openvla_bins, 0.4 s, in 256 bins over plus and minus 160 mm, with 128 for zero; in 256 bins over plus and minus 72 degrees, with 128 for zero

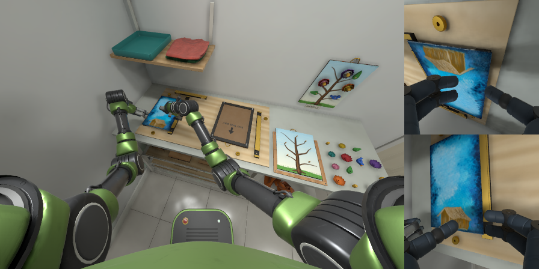R -191 -120 833, -28 15 95, 90 38 21, 36, tips 0 -27 130, 12 26 131, -12 26 131. L -384 -122 885, 42 29 86, -87 -12 47, 36, tips 0 27 129, 12 -26 130, -12 -26 130. Base. Head 0 55. Camera 1538, 0 -57 -82

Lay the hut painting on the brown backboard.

122 143 137 112 126 125 72 128 128 128 128 128 128 128 128 128 128 128 128 128 128 128 74 128 128 128 128 128 128 128 128 128 128 128 128 128 128
